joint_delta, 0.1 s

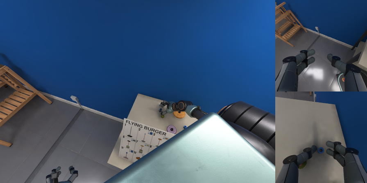R joints -20 37 83 66 -33 26, 417 -426 900, 56 20 -80, 59 -78 22, 24, tips 0 -20 144, 12 21 146, -12 21 146. L joints -51 2 135 0 -37 69, 320 239 1047, 73 0 -69, -26 -93 -27, 32, tips 0 25 146, 12 -24 147, -12 -24 147. Torso joints 945. Base. Head -30 52. Camera 116 -39 1700, 53 -31 -79, -50 -87 0

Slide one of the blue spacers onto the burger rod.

R513484475505501472498t500501500i500498500m500498500 L500500500500500500501t500500500i500500500m500500500 B500500500
